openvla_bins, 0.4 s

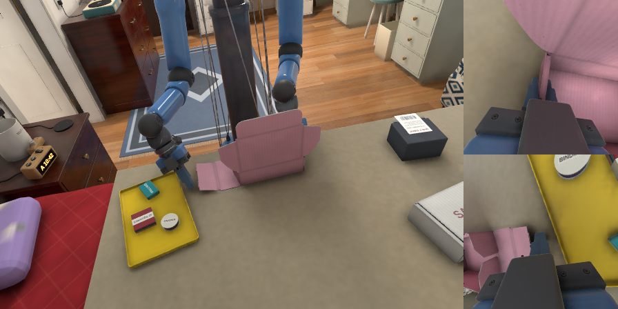R -137 95 943, 50 82 26, -86 47 18, 0. L 222 8 967, 22 97 6, -97 23 -5, 13. Base. Camera 716, -14 -73 -66

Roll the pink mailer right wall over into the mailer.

147 111 121 118 154 112 109 128 128 128 128 128 128 10 128 128 128
